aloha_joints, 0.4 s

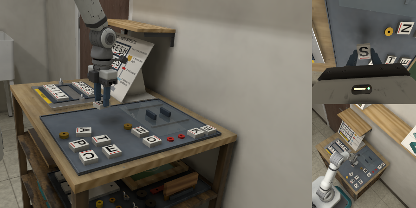R joints -9 32 118 -1 30 1, 515 69 91, 0 -1 -100, 14 -99 1, 39. Torso joints 546. Base. Camera 72 -747 434, 61 71 -35, 78 -62 9
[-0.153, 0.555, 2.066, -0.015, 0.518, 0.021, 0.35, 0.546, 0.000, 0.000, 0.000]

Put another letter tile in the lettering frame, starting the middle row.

[-0.398, 0.628, 1.915, 0.002, 0.593, 0.345, 0.28, 0.546, 0.000, 0.000, 0.000]
